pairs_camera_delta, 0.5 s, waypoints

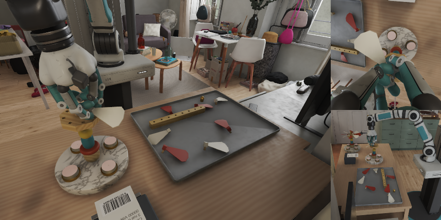R -173 0 404, 12 77 63, -95 -10 30, 25, tips 0 29 99, 12 -4 147, 5 -15 115, -4 -17 114, -12 -4 147. Base. Camera 431, 3 -83 -56

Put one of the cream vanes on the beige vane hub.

position x=+0 y=+3 z=+2 rotation rx=-0.1 ry=-1.6 rz=+0.2 grip=+6 thumb thumb_x=+0 thumb_y=-1 thumb_z=+1 index index_x=-8 index_y=+1 index_z=-4 middle middle_x=-17 middle_y=-2 middle_z=-19 ring ring_x=+17 ring_y=-1 ring_z=-19 little little_x=+8 little_y=+0 little_z=-4 | base forward=+0 left=+0 turn_left=+0.0
